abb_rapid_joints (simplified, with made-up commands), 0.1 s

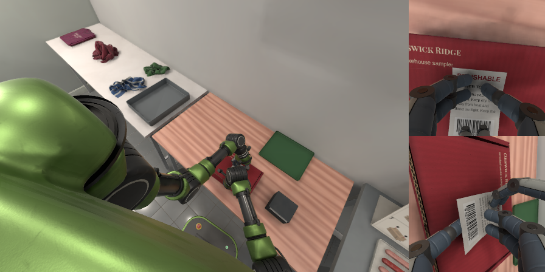R joints -43 2 86 5 -85 46, 451 69 115, 63 5 -78, 78 -10 62, 24, tips 0 -23 146, 12 18 147, -12 19 147. L joints -11 12 72 40 -82 90, 520 64 100, 1 0 -100, -10 -99 0, 12, tips 0 14 143, 12 -15 145, -12 -15 145. Torso joints 812. Base. Camera 89 38 1005, 46 30 -84, 54 -84 0
T_ROB_R: MoveAbsJ [-43.4,2.2,86.0,5.4,-84.8,45.7], v10, fine, tool0;
T_ROB_R: g_MoveTo 24.4;
T_ROB_R: Set_thumb [0.0,-23.0,145.6];
T_ROB_R: Set_index [11.5,18.5,146.8];
T_ROB_R: Set_middle [-11.5,18.6,146.7];
T_ROB_L: MoveAbsJ [-11.1,12.3,71.8,40.1,-81.8,89.8], v10, fine, tool0;
T_ROB_L: g_MoveTo 11.7;
T_ROB_L: Set_thumb [0.0,14.1,143.4];
T_ROB_L: Set_index [11.5,-14.6,144.7];
T_ROB_L: Set_middle [-11.5,-14.9,144.8];
Set_torso [811.7];
Set_base [0.0,0.0,0.0];

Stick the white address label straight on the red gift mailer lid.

T_ROB_R: MoveAbsJ [-37.3,3.4,86.3,15.7,-91.2,37.0], v500, fine, tool0;
T_ROB_R: g_MoveTo 27.4;
T_ROB_R: Set_thumb [0.0,-24.9,145.6];
T_ROB_R: Set_index [11.5,19.4,146.8];
T_ROB_R: Set_middle [-11.5,19.6,146.7];
T_ROB_L: MoveAbsJ [-10.9,12.6,69.7,40.2,-80.8,88.9], v100, fine, tool0;
T_ROB_L: g_MoveTo 10.2;
T_ROB_L: Set_thumb [0.0,13.0,144.0];
T_ROB_L: Set_index [11.5,-13.4,145.4];
T_ROB_L: Set_middle [-11.5,-13.8,145.5];
Set_torso [810.9];
